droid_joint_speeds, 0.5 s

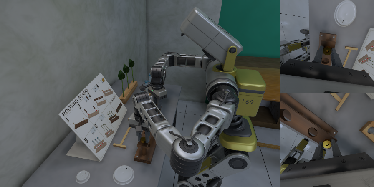R joints 85 14 -82 106 -92 98 44, 353 11 119, 0 0 -100, 74 -67 0, 26. L joints 90 71 -86 123 -88 93 -43, 357 282 119, 0 0 -100, 100 -10 0, 26. Torso joints 356. Base. Camera 171 854 722, 27 -81 -52, -96 -29 -4

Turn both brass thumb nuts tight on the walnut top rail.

[-0.01, 0.00, 0.02, 0.01, 0.00, 0.02, 2.09, 1.00, 0.05, 0.00, -0.04, 0.00, 0.02, 0.00, -2.08, 1.00, -0.006, 0.000, 0.000, 0.000]
